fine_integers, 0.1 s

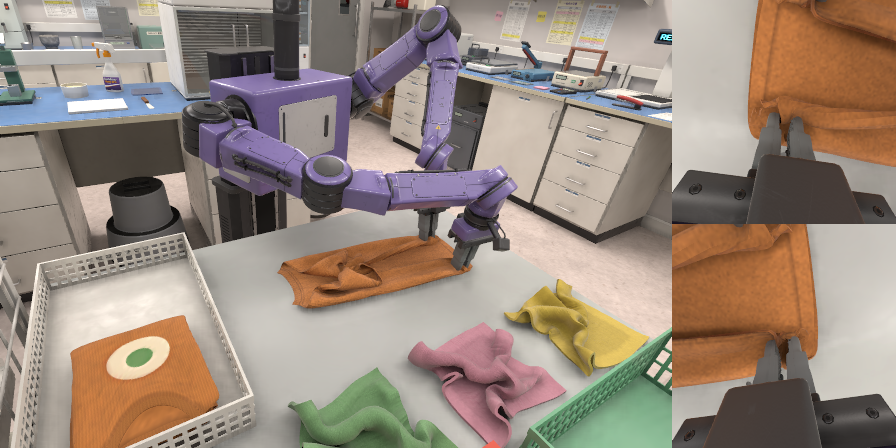R 550 83 798, -13 6 -99, 42 91 0, 11. L 431 136 797, 13 -6 -99, -42 -91 0, 12. Base. Camera 787 -678 1319, -54 67 -51, 75 65 5
54984,8348,79776,-6429,-29355,-470,1105,43088,13586,79750,30335,-6706,2240,1151,0,0,0

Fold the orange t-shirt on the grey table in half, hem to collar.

54792,7892,79460,-6427,-29353,-465,510,42904,13125,79437,30374,-6716,2115,561,-3,0,-4
